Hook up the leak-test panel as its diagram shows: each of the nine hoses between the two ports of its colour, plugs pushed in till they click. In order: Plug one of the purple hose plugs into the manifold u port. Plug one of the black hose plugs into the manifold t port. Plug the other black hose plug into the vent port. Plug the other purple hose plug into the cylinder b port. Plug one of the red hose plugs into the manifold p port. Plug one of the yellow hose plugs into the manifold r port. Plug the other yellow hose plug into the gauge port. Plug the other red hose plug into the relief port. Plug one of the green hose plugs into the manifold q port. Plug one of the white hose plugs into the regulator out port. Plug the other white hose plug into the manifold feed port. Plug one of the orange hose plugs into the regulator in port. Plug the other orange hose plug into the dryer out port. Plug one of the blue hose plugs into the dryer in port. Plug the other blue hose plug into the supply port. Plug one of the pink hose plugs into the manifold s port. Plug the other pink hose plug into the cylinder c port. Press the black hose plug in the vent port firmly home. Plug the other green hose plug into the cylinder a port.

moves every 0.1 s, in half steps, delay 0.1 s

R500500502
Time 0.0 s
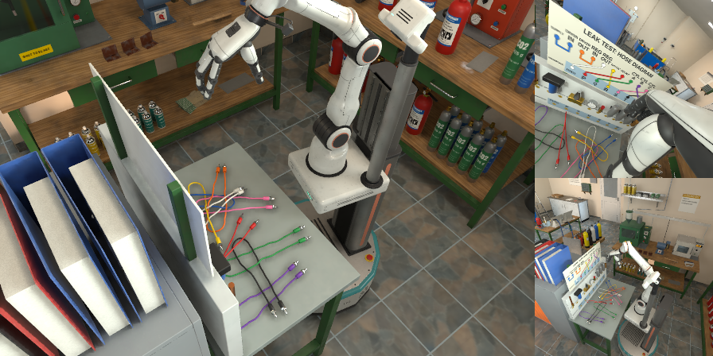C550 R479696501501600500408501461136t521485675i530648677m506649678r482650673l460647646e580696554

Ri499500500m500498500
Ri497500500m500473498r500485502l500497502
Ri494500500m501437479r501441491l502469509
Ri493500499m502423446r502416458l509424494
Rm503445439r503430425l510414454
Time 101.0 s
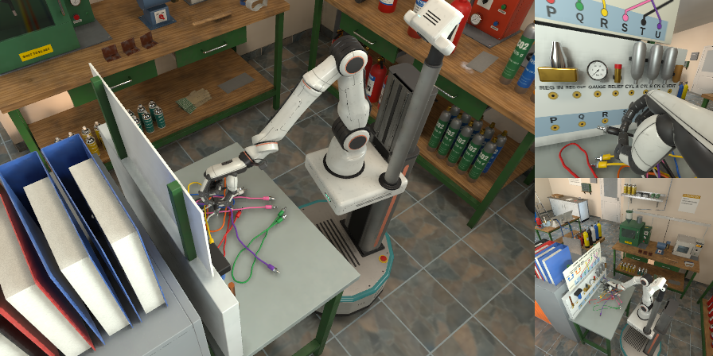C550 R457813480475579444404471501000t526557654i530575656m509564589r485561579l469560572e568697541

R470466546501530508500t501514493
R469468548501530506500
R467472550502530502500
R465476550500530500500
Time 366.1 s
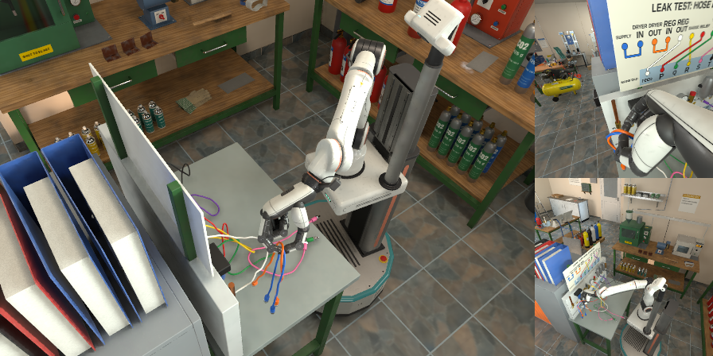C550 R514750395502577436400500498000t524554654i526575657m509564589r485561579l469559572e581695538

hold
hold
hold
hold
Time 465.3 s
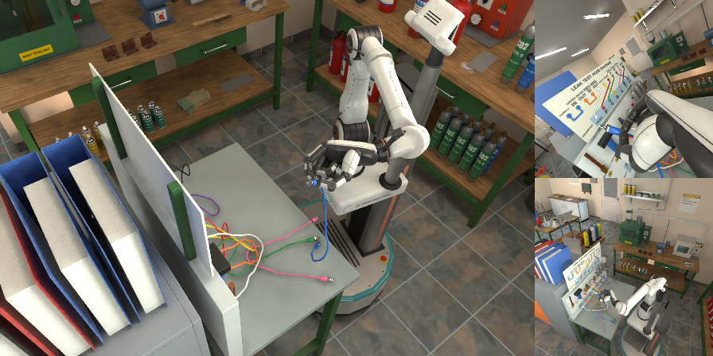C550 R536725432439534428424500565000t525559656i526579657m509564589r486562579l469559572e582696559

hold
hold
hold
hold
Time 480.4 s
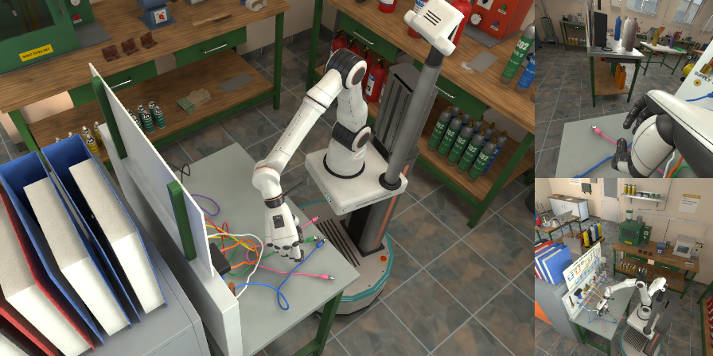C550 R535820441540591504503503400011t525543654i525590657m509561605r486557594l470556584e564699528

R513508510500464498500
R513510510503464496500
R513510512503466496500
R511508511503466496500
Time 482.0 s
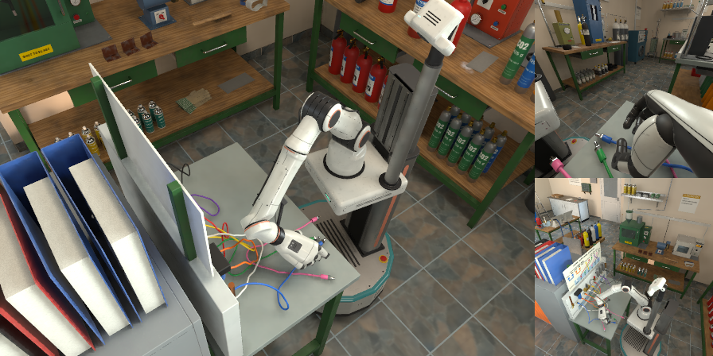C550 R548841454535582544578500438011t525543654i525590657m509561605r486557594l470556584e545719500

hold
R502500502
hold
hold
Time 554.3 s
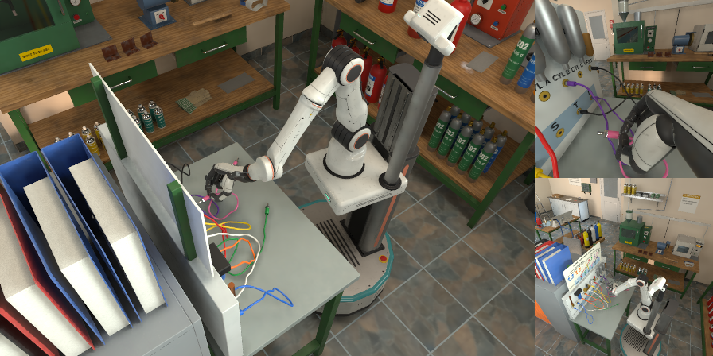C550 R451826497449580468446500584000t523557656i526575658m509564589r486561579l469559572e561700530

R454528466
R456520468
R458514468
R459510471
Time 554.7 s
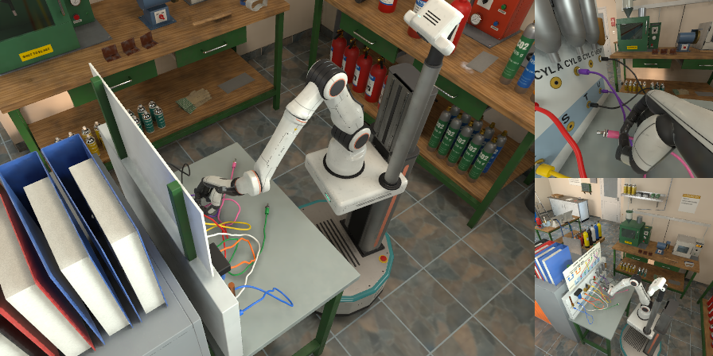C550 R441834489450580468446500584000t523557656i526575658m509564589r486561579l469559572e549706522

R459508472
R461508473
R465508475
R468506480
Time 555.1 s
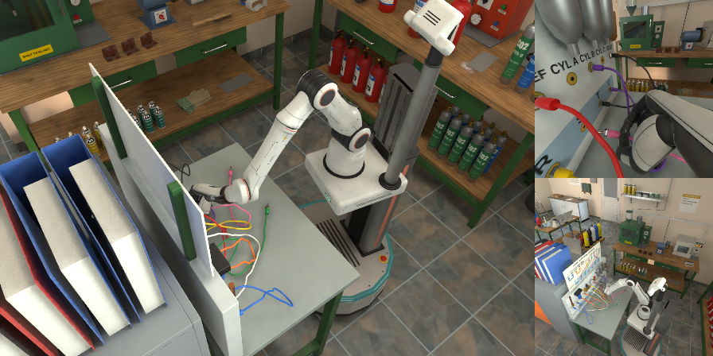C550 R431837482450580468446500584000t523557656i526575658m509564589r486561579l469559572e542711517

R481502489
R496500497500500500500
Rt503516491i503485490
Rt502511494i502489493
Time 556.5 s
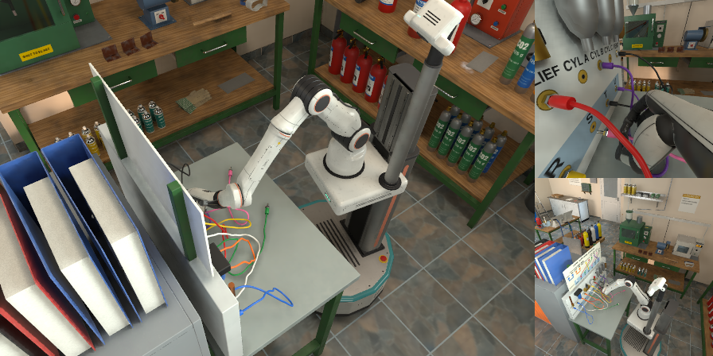C550 R427838479450580468446500584000t524556656i527575658m509564589r486561579l469559572e539714515

hold
R498498502500502498500
R494496503503506496500
R490496503505508495500
R490498501505510493500t502510494i502490493
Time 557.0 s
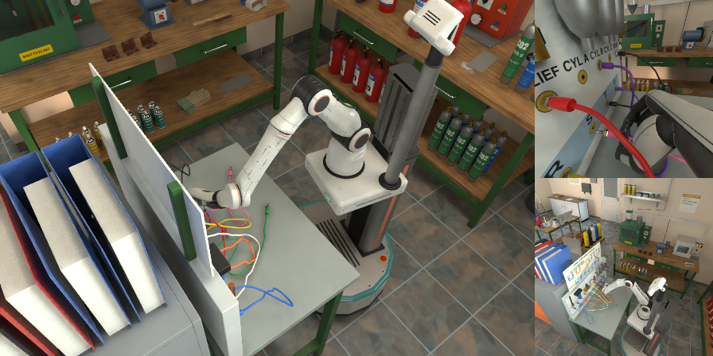C550 R426838479450581469448500585000t524556656i527575658m509564589r486561579l469559572e538715514

R492498499505508493500t502512493i502488492
R494498499505506495500t502513493i502487492
R498498502503504496500t502515492i501486491
R500498502t501516491i500485490
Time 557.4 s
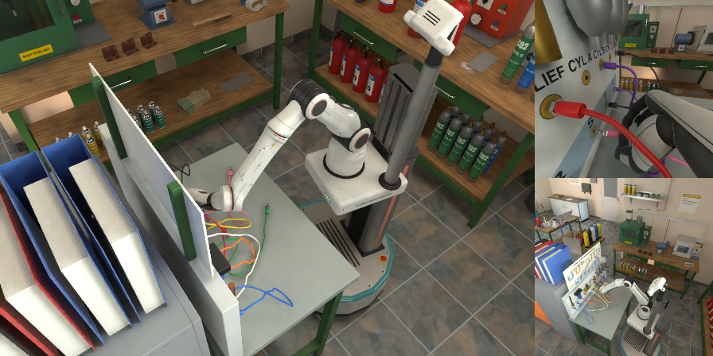C550 R424838479452584476453499588000t526556656i530574658m509564589r486561579l469559572e536717512

Rt500517490i498485490
hold
Rt503513493i503487492
Rt502509495i502491495
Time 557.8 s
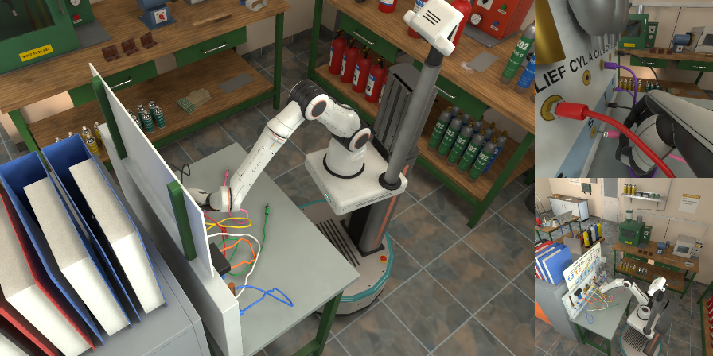C550 R424838479453585476454499589000t523556656i526574658m509564589r486561579l469559572e536717512

hold
hold
hold
hold
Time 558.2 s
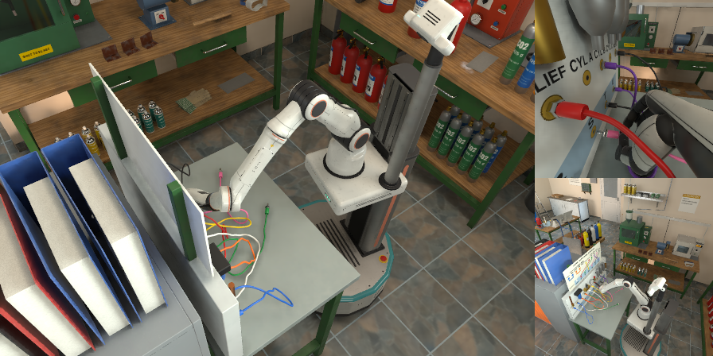C550 R424838479453585476454499589000t524556656i527574658m509564589r486561579l469559572e536717512

hold
hold
hold
hold
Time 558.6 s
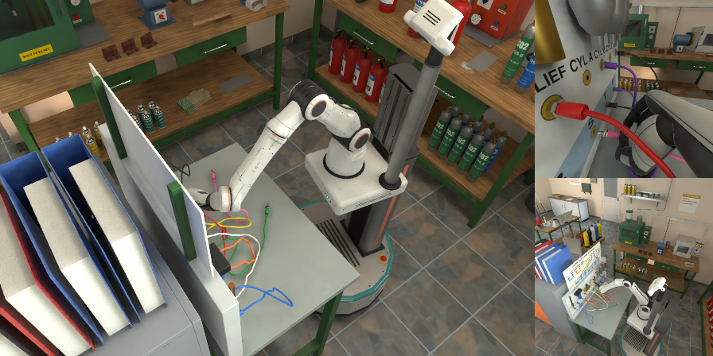C550 R424838479453585476454499589000t524556656i527574658m509564589r486561579l469559572e536717512

hold
hold
hold
hold
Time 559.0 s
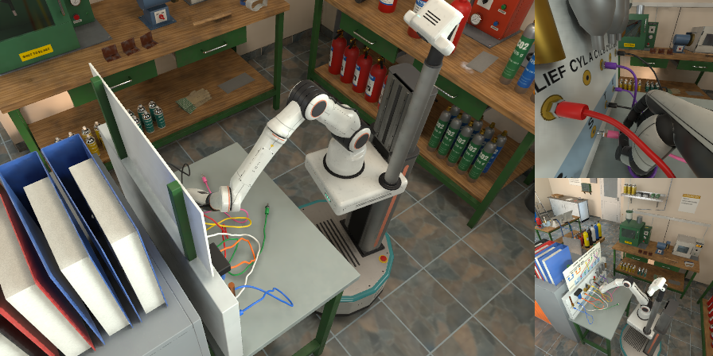C550 R424838479453585476454499589000t524556656i527574658m509564589r486561579l469559572e536717512

R497498496
R493496491
R493496493
R494496497
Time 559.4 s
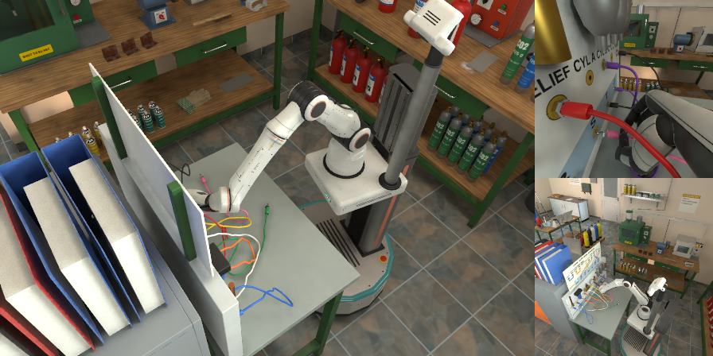C550 R423838478453585476454499589000t524556656i527574658m509564589r486561579l469559572e536718511

R496496497
R496496497
Rt502510495
Rt502512494i502489493
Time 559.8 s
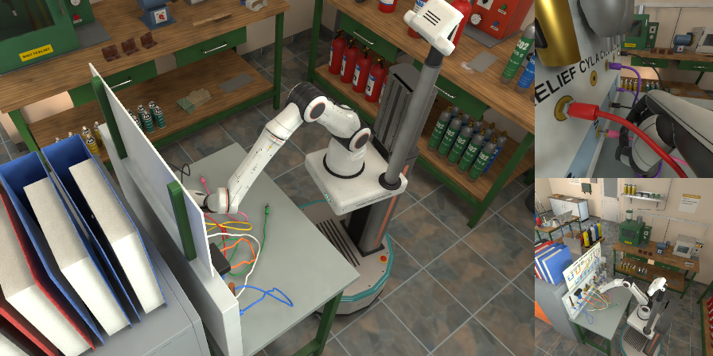C550 R422838477453585476454499589000t523556656i527574658m509564589r486561579l469559572e535719511

Rt502513493i502488492
Rt503515492i503486491
Rt503516491i503485490
Rt504517490i504484489
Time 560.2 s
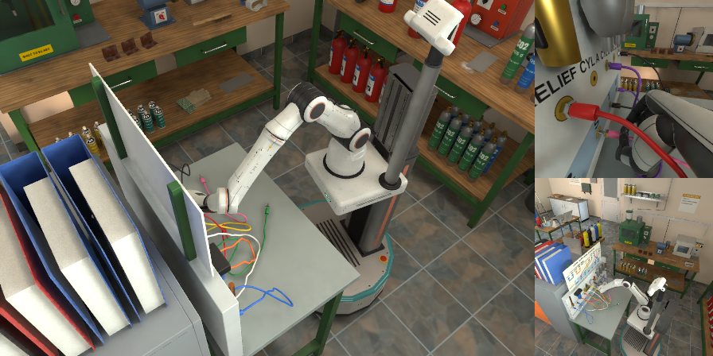C550 R422838477453585476454499589000t523556656i526574658m509564589r486561579l469559572e535719511

hold
hold
hold
hold
R502498502
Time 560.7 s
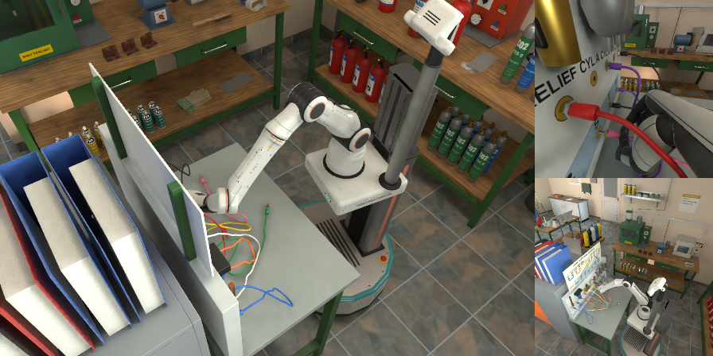C550 R422838477453585476454499589000t523556656i526574658m509564589r486561579l469559572e535719511

R505498505
R507498505
R507496505t503513493i503488492
Rt502509495i502492495
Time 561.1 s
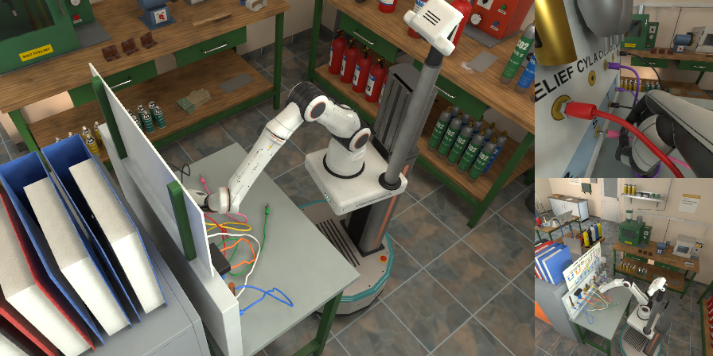C550 R423838478453585476454499589000t523556656i526574658m509564589r486561579l469559572e536718511

R502494500
R500496498
R496496497
R494498497t502510495i501491494
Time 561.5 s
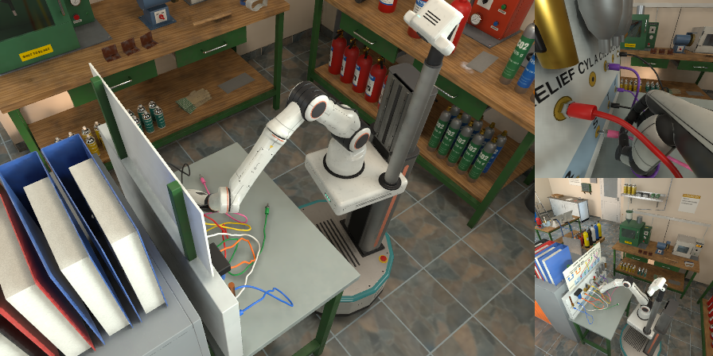C550 R423837477453585476454499589000t524556656i527574658m509564589r486561579l469559572e536718511

R494496497t502509495i501491495
Rt502511495i502490494
Rt503512494i503488493
Rt503514493i503487492
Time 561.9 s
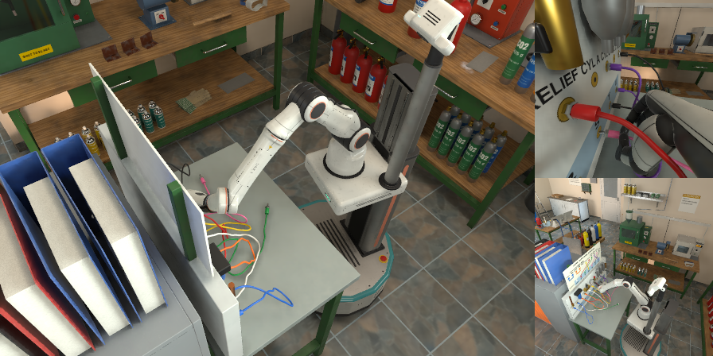C550 R422837477453585476454499589000t524556656i527575658m509564589r486561579l469559572e536718511

Rt502515492i502485491
Rt500516491i499485490
Rt500517490i499484490
hold
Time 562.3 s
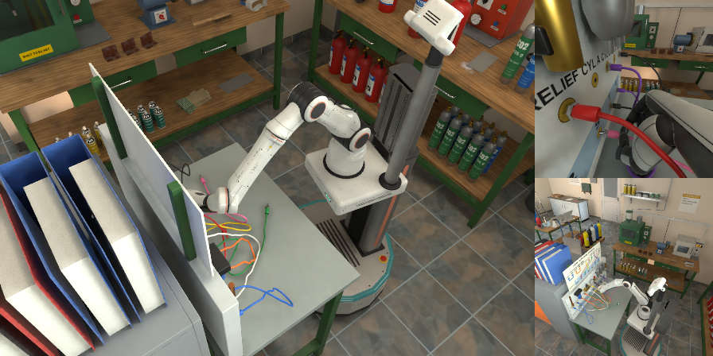C550 R422837477453585476454499589000t523557656i526574658m509564589r486561579l469559572e536718511

hold
R500498500497494506500t504522487i504479486
R500498500495488509500t504523486i504478485
R498496500492486511500
R498498498492488511500
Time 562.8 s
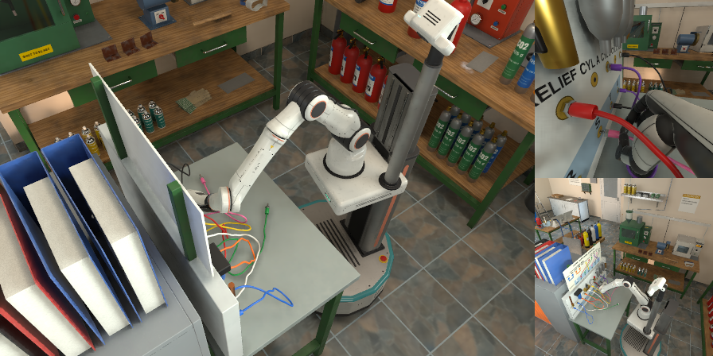C550 R422837477451583473450499587000t523557656i527574658m509564589r486561579l469559572e536717512

R499496496492488511500t504523486i504478485
R497496494493488509500
R497496494495492505500
hold
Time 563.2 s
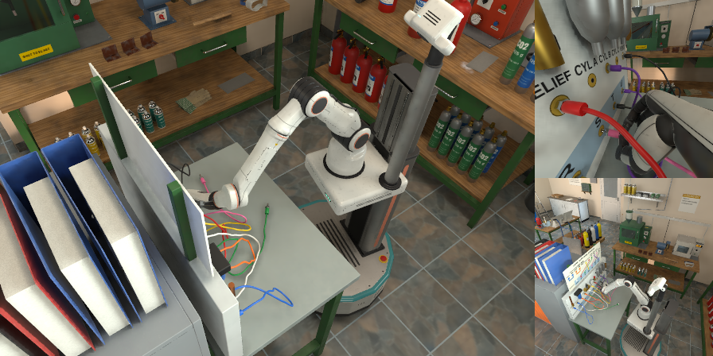C550 R422837476448578464443500582000t523557656i527574658m509564589r486561579l469559572e537716514

hold
hold
hold
R498498498498498502500
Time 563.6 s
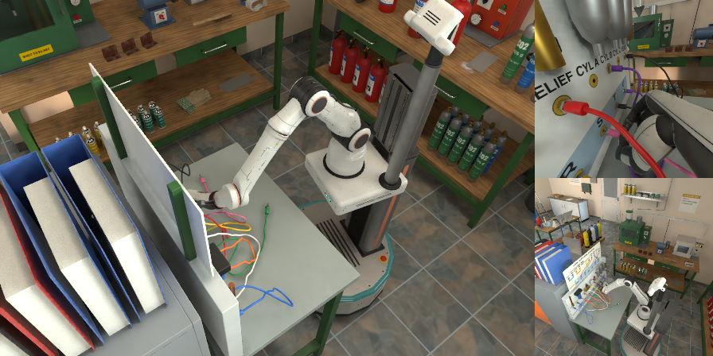C550 R422837475448577463442500581000t523557656i527574658m509564589r486561579l469559572e537716514

R499496496495498505500
R497496496
R495496493497500504500
R491496493
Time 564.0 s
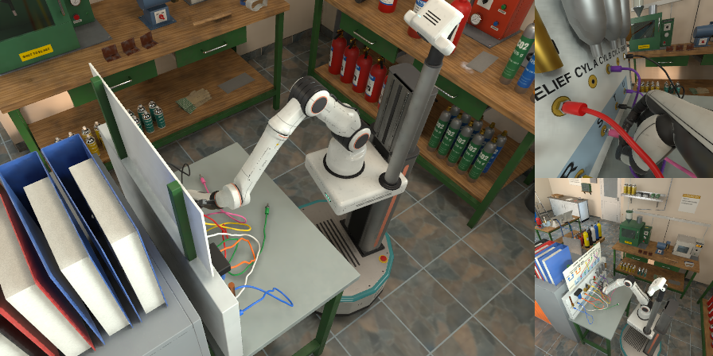C550 R422837475446575461442500581000t523557656i527574658m509564589r486561579l469559572e537716514

R489496491
R487496488
R486496486
R484496486
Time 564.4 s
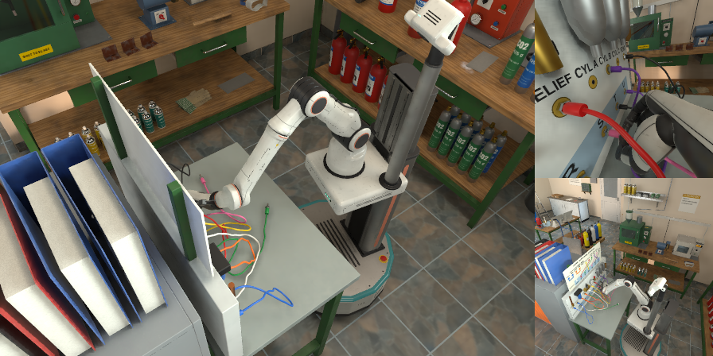C550 R421837475446574461442500581000t523557656i527574657m509564589r486561579l469559572e536716514

R482496484
R480498483
R484498486
hold
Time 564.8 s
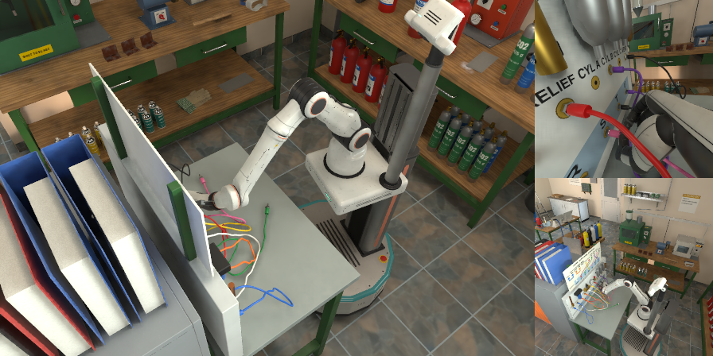C550 R420836474446574461442500582000t523557656i527574657m509564589r486561579l469559572e536717514

hold
R491500491
R497500496
R500500498
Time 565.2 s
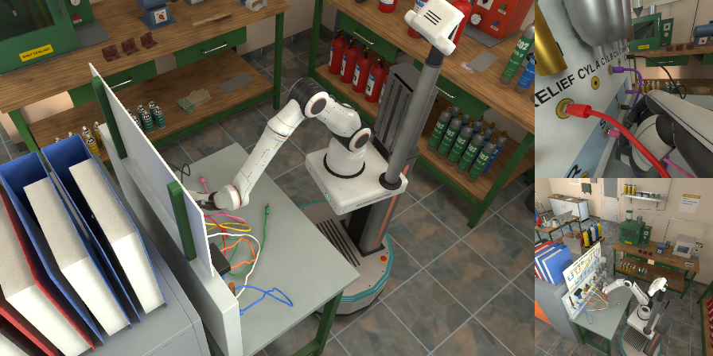C550 R420836474445574461442500581000t523557656i527574657m509564589r486561579l469559572e536717514

R504500501
R504500501
hold
hold
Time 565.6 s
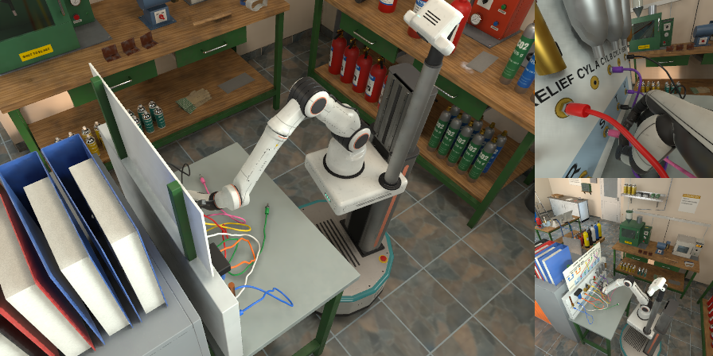C550 R420836474445574461442500581000t523557656i527574658m509564589r486561579l469559572e536716514

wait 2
Rt504520488i504481487m500500501r500499501l500500501
Rt502507493i501494493m500501505r500499502l500500504
Rt501492498i499510498m500498512r500497508l501497509
Rt501487499i498515499m500499509r500497512l502497510
Rt501485501i498516500l501498507
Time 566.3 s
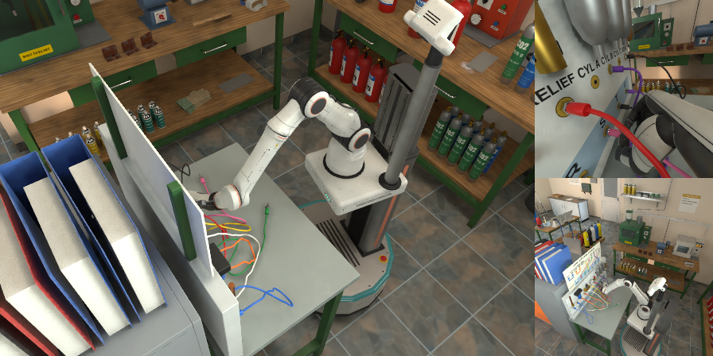C550 R420836474446574461442500581000t524554653i526579655m509562597r486559585l469557578e536716514

Rt500492501i498512501m499500503r500499507l501499504
Rm499500503r500500503
Rt500501501m500500503
R507488507t500501500m500500503
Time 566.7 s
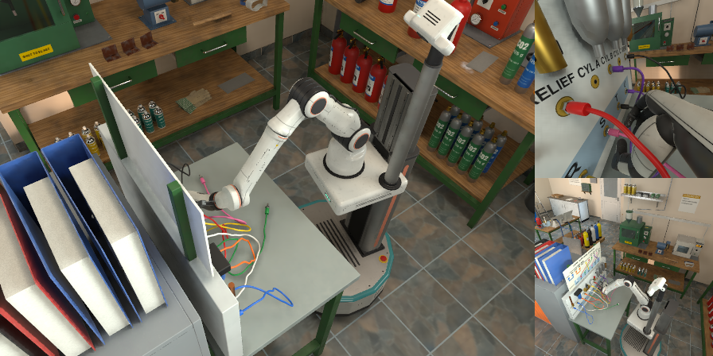C550 R421836474446574461442500581015t524542654i524594656m509562602r486557594l470555584e536716514

R518474514i500499500
R531462524m500500502
R542458532i500497500m500500502
R551462539498498500500i500497500
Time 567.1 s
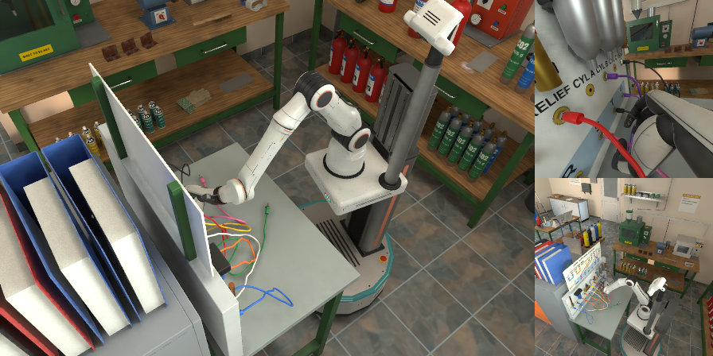C550 R426830478445574461442500581013t524543654i524594656m509562604r486557594l470555584e541712517

R559468544492498499500i500497500
R555474541484496500500i500497500
R538478531478496501500
R527482526474496499500i500499500
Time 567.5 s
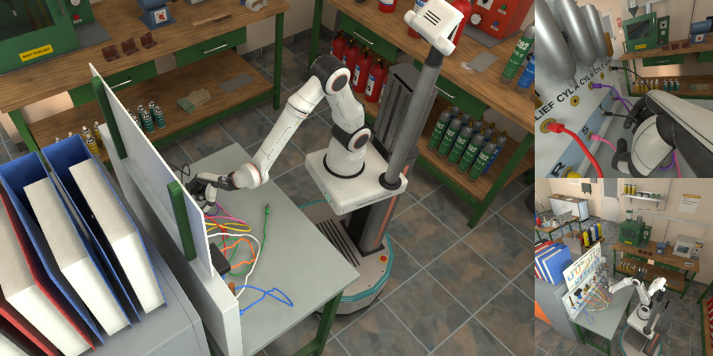C550 R437823486446570453440506580011t524544654i525590657m509562605r486557594l470555584e552703526

R519484521472496496500
R516484518474496497500
R516480516476498495500
R514478516475498493500
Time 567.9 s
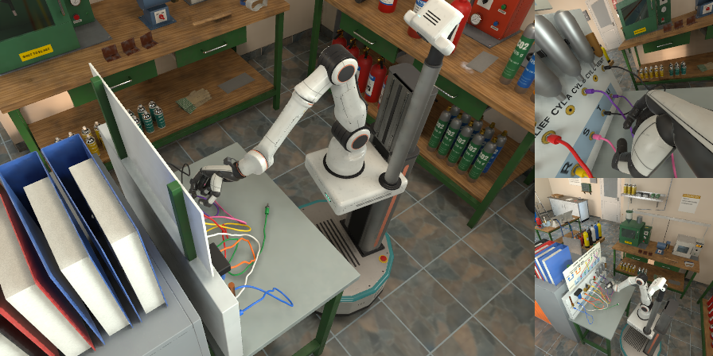C550 R441819489449560439438523575011t524544654i525590657m509562605r486557594l470555584e558700533

R512476516475498491500
R510476517477502487500
R510474519478506485500
R509474523475510479500
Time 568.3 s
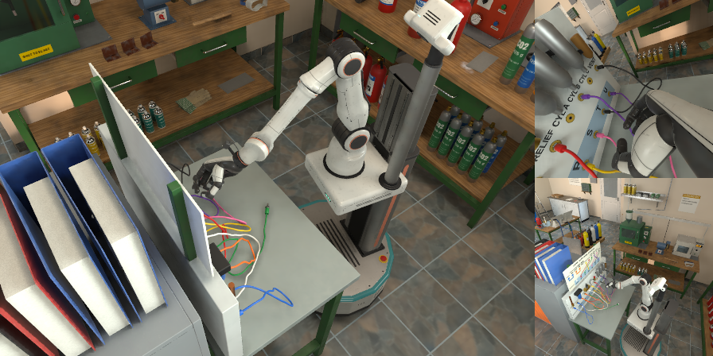C550 R444814491452552429442542570011t524544654i525590657m509562605r486557594l470555584e565697539

R510478534470516468500
R507482535468518466500
R506492533476514471500
R503502527481512473500
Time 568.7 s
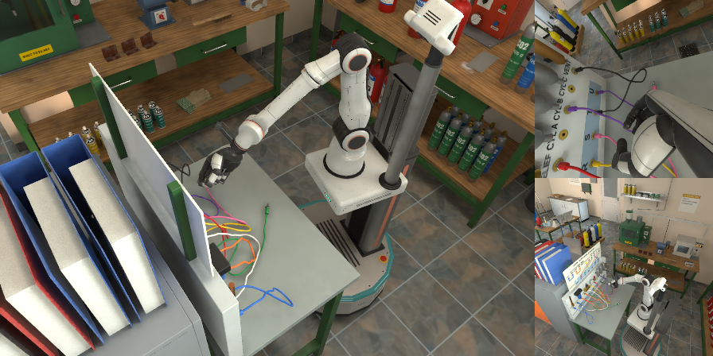C550 R446809498454546424463568563011t524544654i525590657m509562605r486557594l470555584e570696543

R499506524486512472500
R499508524490512470500
R499506526494512469500
R499506524498512469500
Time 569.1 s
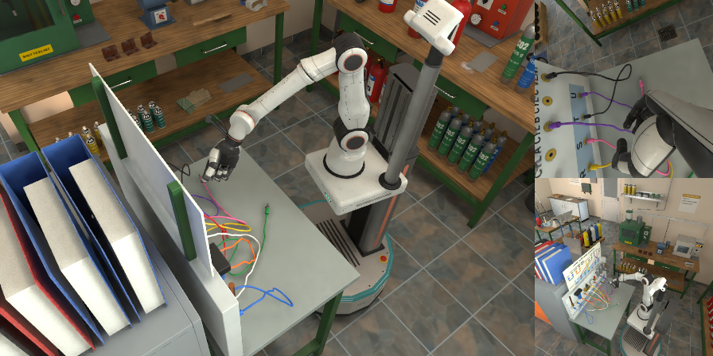C550 R446811503457548424485580558011t524544654i525590657m509562605r486557594l470555584e568696544

R497508524504514470500
R497508522508514471500
R499506520510516471500
R499506520512518473500
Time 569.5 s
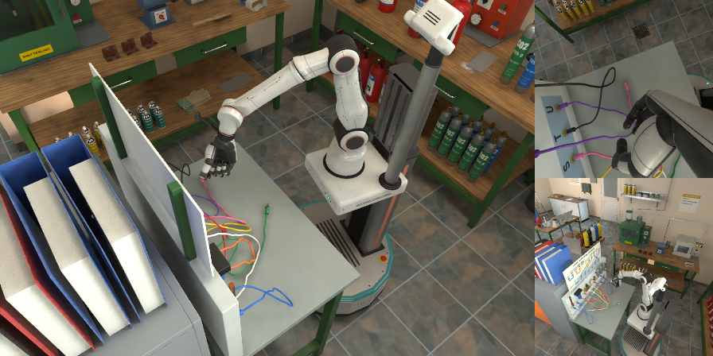C550 R446813509461560430511578561011t524544654i525590657m509562605r486557594l470555584e562698543

R498506518515518478500
R498508516517516478500
R498508514521518481500
R498508514522518483500
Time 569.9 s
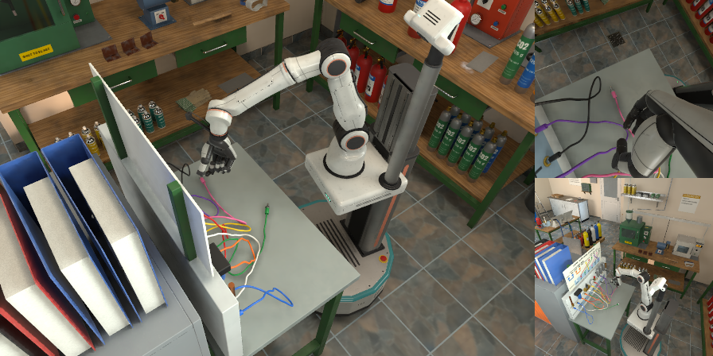C550 R446816515464574444533567567011t524544654i525590657m509562605r486557594l470555584e556700542

R498510512522518483500
R499512510524518485500
R499512508526520487500
R501512506527520491500
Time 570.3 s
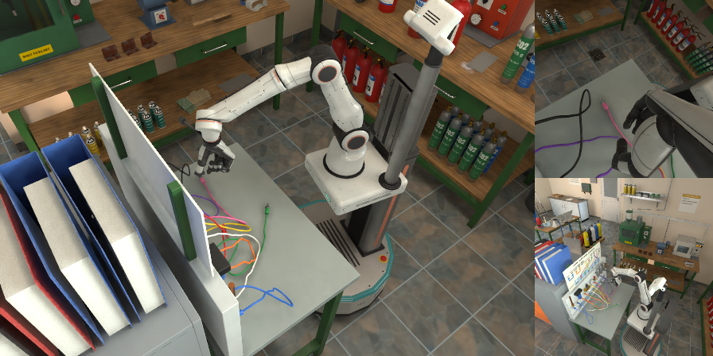C550 R446818519466587463550549571011t524543654i525590657m509562605r486557594l470555584e548703538

R499514504527518493500
R500516502527518493500
R500518502529518496500
R502518502531516498500
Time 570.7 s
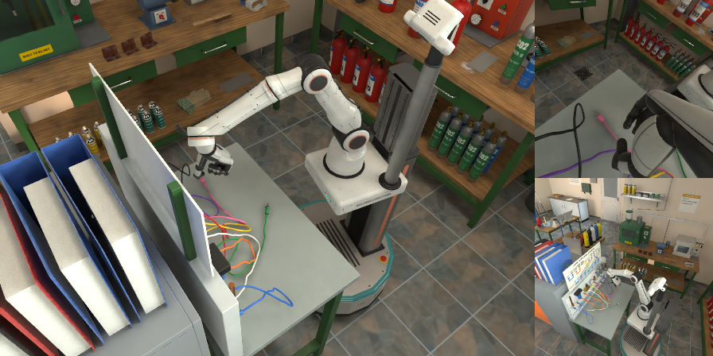C550 R446822522468594488563531571011t524543654i525590657m509562605r486557594l470555584e540708532

R502516500528516500500
R502518500530518502500
R502518500530516502500
R502520500530516504500
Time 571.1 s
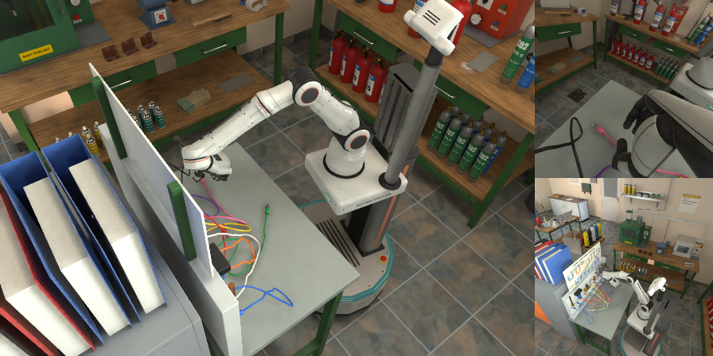C550 R446825524468594514572515567011t524543654i525590657m509562605r486557594l470555584e533715525

R500522502529516506500
R499528504528514506500
R499534506528514506500
R497544510524512505500
